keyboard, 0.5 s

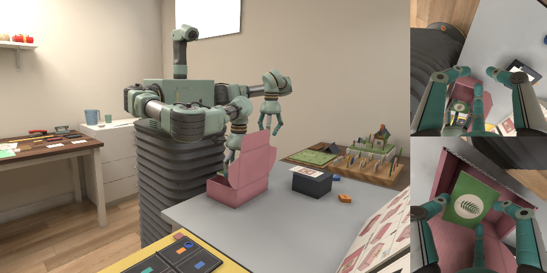R 125 336 884, 0 100 0, 70 0 72, 76, tips 0 -64 146, 31 20 147, -31 20 146. L 294 233 1090, 0 100 0, 98 0 18, 34, tips 0 25 147, 22 -13 147, -21 -13 146. Base. Camera 1236, 0 22 97, 100 -1 0

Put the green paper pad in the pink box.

R> d2 f60 s2 e1 x15 L> x1
